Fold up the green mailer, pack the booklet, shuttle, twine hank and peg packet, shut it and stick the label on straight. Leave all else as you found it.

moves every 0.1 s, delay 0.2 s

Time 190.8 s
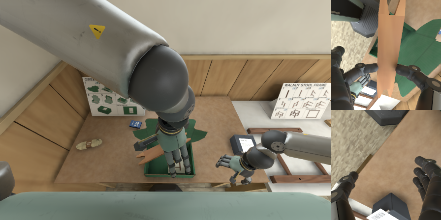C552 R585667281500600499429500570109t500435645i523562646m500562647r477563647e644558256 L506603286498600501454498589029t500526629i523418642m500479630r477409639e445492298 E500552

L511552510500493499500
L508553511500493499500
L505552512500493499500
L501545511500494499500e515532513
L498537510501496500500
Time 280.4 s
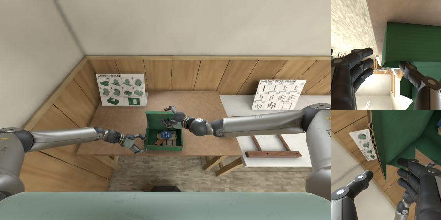C552 R503639351441553561498575434049t500465645i523532647m500531647r477532646e616568300 L465693327578563503499496600049t500535645i523467646m500467646r477467647e380587284 E500552

R486487510483505492500
R481492517483504492500
R478494519482504493500
R478494518482504494500
R479493518482504494500
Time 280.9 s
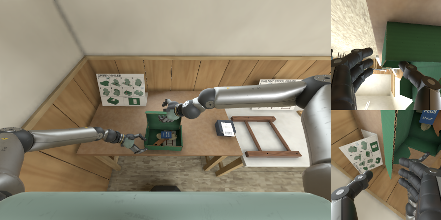C552 R496632355454575548499554416050t500465645i523533647m500533647r477533646e599553314 L465693327578563503499496600049t500534645i523467646m500467646r477467647e380587284 E500552

R479494517482503494500
R481496517483503494500 Lt500506501
R483501518483502495500
R490512518483501498500
R497521517484501500500
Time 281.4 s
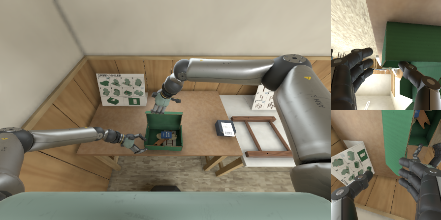C552 R486630364465591523498524403050t500465645i523533647m500533647r477533646e575547321 L465693327578563503499496600049t500534645i523467646m500467646r477467647e380587284 E500552

R502516511490500500500
R502506504
hold
L497510496
hold
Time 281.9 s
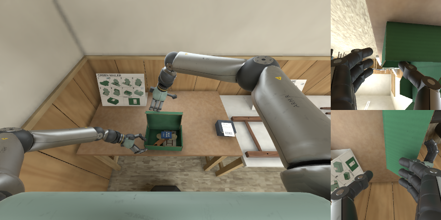C552 R484636368466594505498505400050t500465645i523533647m500533647r477533646e567551322 L465693326578563503499496600049t500534645i523467646m500467646r477467647e380587283 E500552

hold
R500500501
R500500502 Lt500505501
hold
R501500500 Lt500504501
